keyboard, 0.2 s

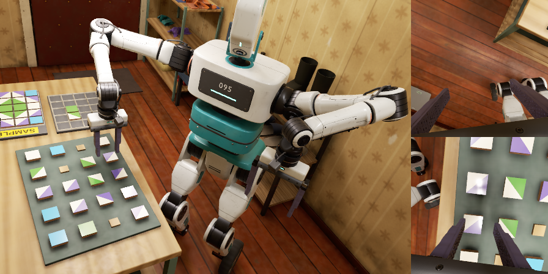R -213 901 1022, 0 100 1, -88 0 -48, 60. L 326 756 728, 0 100 0, -87 0 49, 128. Base. Camera 971, 11 60 79, 98 -17 0

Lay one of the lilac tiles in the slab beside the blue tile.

R> d24 s40
